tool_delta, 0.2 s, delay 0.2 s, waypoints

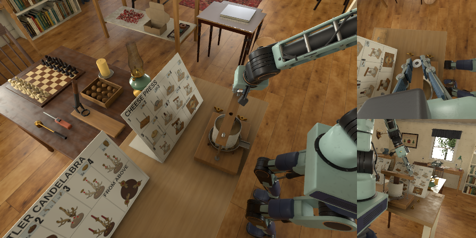R 225 573 561, 6 85 52, 99 1 -14, 25. Base. Camera 833, -3 80 59, 100 3 0

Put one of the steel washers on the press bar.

R494499498503534496494 B500500500
